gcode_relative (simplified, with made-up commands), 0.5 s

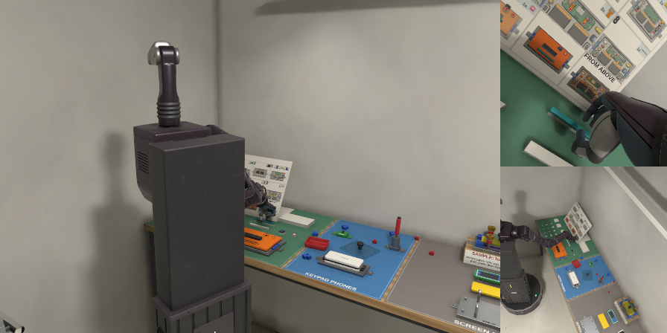R 356 -626 9, 0 -1 -100, 23 -97 1, 7, tips 14 25 90, 15 54 92, 5 36 63, -9 34 56, -18 33 51. Base. Camera -965 506 754, 76 -60 -27, -62 -79 1

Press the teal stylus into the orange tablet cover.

G91 G1 X-0.4 Y-0.1 Z-4.4 A0.0 B0.0 C0.0 S0.0
M100 (thumb) 0.1 5.9 -0.1
M100 (index) 2.0 -9.3 0.0
